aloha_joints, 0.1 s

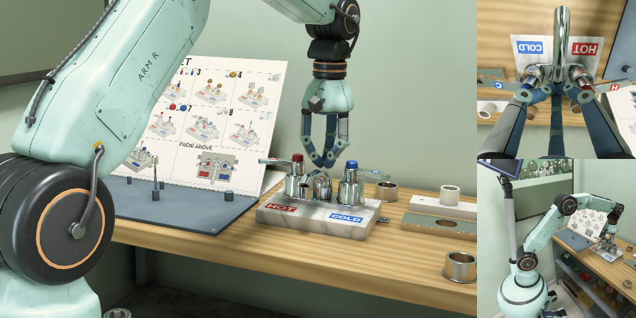R joints 6 27 72 1 70 -76, 555 -59 104, -1 0 -100, 34 94 -1, 1, tips 0 -9 147, 6 4 147, -8 4 147. Torso joints 190. Base. Camera -411 -476 387, 82 51 -26, 53 -85 1
[0.106, 0.478, 1.262, 0.016, 1.226, -1.332, 0.00, 0.000, -0.009, 0.147, 0.006, 0.004, 0.147, -0.008, 0.004, 0.147, 0.190, 0.000, 0.000, 0.000]

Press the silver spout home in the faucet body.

[0.106, 0.480, 1.264, 0.017, 1.221, -1.333, 0.00, 0.000, -0.007, 0.146, 0.002, 0.002, 0.145, -0.005, 0.002, 0.145, 0.190, 0.000, 0.000, 0.000]
